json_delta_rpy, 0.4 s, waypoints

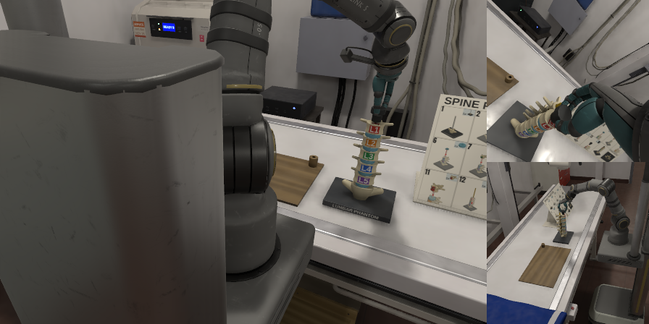R 514 -133 270, -1 1 -100, 99 -13 -1, 24, tips 12 22 104, 20 59 105, 6 59 104. Base. Camera -280 -195 515, 78 41 -47, 47 -88 1

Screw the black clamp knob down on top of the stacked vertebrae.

{"arm": {"position": {"x": 1.0, "y": 1.0, "z": 1.3}, "rotation": {"roll": -0.4, "pitch": -0.5, "yaw": -55.5}, "grip": 0.12, "thumb": {"thumb_x": 3.2, "thumb_y": 13.7, "thumb_z": -3.7}, "index": {"index_x": -1.5, "index_y": -9.2, "index_z": -2.0}, "middle": {"middle_x": -0.3, "middle_y": -7.3, "middle_z": -2.1}}, "base": {"forward": -0.1, "left": 0.0, "turn_left": 0.0}}
